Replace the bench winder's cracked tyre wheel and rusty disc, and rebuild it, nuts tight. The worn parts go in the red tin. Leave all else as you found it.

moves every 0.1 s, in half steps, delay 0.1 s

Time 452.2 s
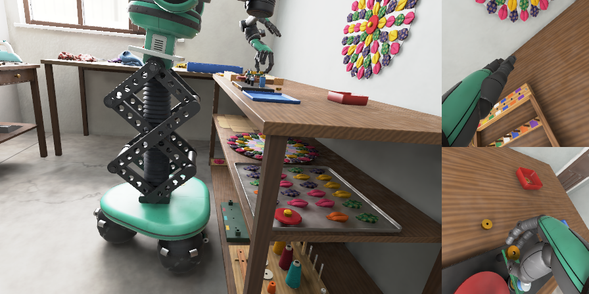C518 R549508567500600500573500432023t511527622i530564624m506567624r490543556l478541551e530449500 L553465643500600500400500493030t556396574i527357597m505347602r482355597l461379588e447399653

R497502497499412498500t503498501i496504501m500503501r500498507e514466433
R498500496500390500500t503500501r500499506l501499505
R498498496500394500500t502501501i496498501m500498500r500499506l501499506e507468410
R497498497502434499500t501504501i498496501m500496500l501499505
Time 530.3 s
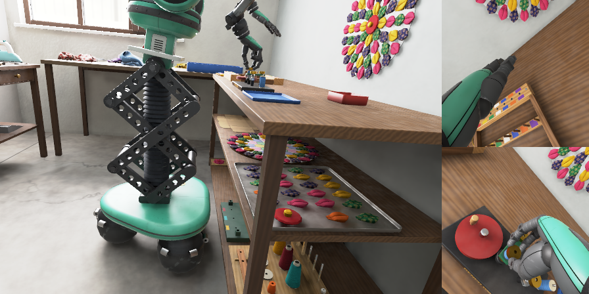C518 R533506566500600500595500533014t509532623i525560624m499562624r491540560l479539554e531428479 L553465643500600500400500493030t556396574i527357597m505347602r482355597l461379588e447399653

R503498503500522500500t513535484i496486495m506482492r500501498l500501498
Rt514532487i495489496m503483493
Rt515528489i496491496m503485494r499501498l500501499
Rt515525491i496491497m501487495r499501499l500501499
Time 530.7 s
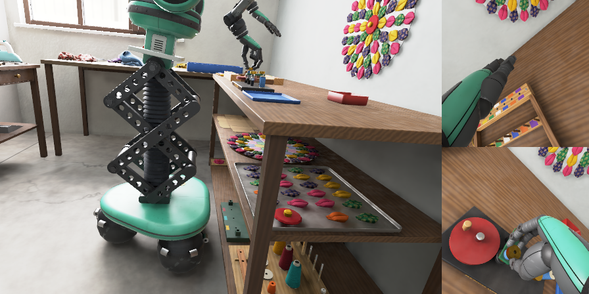C518 R534505566500600500598500518016t507531623i526560624m505564625r491541558l479540552e531428483 L553465643500600500400500493030t556396574i527357597m505347602r482355597l461379588e447399653

R500498504500504500500t514521493i497492497m500490496
R500498504500516500500t514521493m500489496r500502499l500501499
R500500504500528500500t514522492m500489495
R500500504500522500500t514527490i498488496m500486494
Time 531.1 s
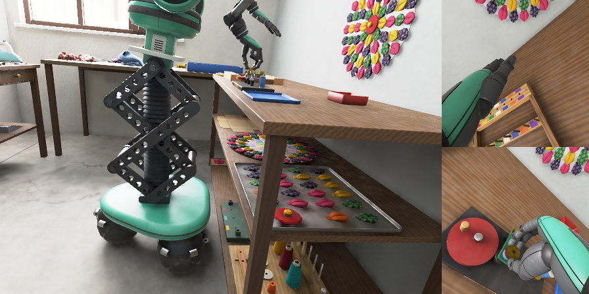C518 R534505565500600500599500512019t510530624i523563625m506564625r490542556l478541551e531428484 L553465643500600500400500493030t556396574i527357597m505347602r482355597l461379588e447399653

Rt509531487i498487495m499484493
Rt506539480i498482493m499479489
Rt506541478i498482492m499477488
R501498502500502500500
